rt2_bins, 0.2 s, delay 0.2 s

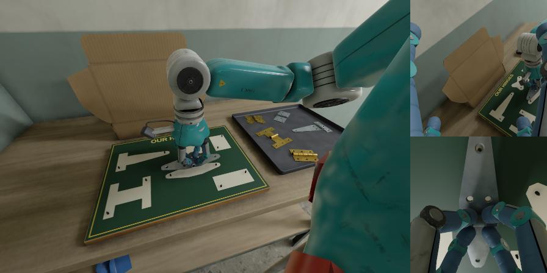R 347 -238 73, 4 -1 -100, 28 -96 2, 12, tips 0 -12 121, 13 0 122, 0 14 122, -13 0 122. L 379 83 460, 30 -94 -17, -86 -35 37, 126, tips 0 73 123, 73 0 123, 0 -73 123, -73 0 123. Base. Head -47 38. Camera 135 -63 360, 54 -57 -62, -73 -68 0

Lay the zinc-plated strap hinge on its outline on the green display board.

0 128 128 127 129 129 128 255 128 128 128 128 128 128 128 128 128 128 128 128 128 128 128 128 128 128 0 128 128 128 128 128 128 128 128 128 128 128 128 128 128 128 128 128
